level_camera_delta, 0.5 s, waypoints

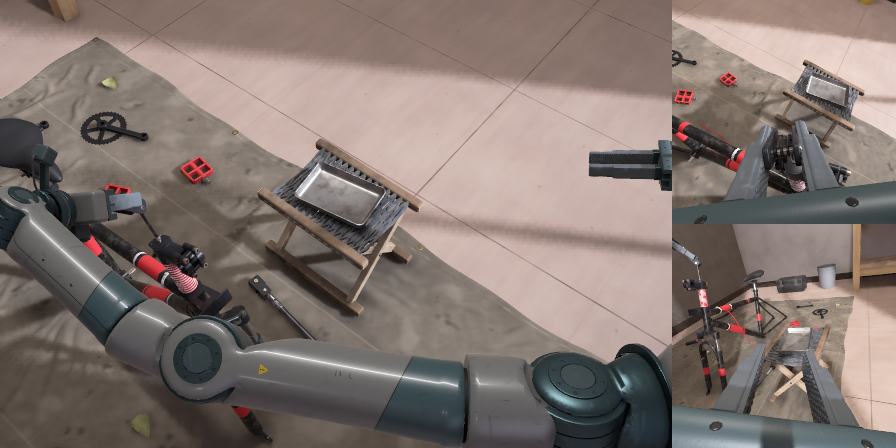R 534 1010 877, -94 26 23, 31 33 89, 45. L -356 897 691, 29 70 66, 95 -29 -11, 28. Camera 1596, 1 81 58, 100 -1 0

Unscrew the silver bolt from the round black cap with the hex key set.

R499500500501500500500 L501505500500500500472
